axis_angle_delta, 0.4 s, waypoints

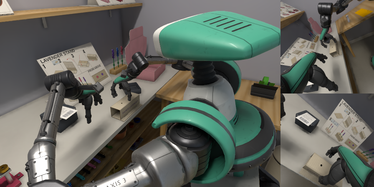R 497 -115 104, -2 1 -100, 100 -4 -2, 72, tips 15 4 124, 24 91 125, 6 90 125, -10 40 66, -22 39 59. L 479 112 162, 3 -10 -99, -30 95 -11, 90, tips 19 3 126, 24 -106 124, 6 -97 126, -10 -38 63, -21 -39 58. Base. Camera 45 533 556, 41 -77 -49, -89 -47 -2

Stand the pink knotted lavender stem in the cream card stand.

right position: -0.1 0.0 0.3; gripper: 7.2; thumb: 0.0 0.0 0.0; index: 0.0 0.0 0.0; middle: 0.0 0.0 0.0; ring: 0.0 0.0 0.0; little: 0.0 0.1 0.0
left position: -0.2 0.3 0.1; rotation: 0.00 0.01 1.00 1.0; gripper: 9.6; thumb: -0.4 0.4 -0.1; index: 0.0 0.2 0.0; middle: 0.0 -0.7 -0.1; ring: 0.0 -0.2 0.2; little: 0.0 0.0 0.1
base: 0.0 0.0 0.0
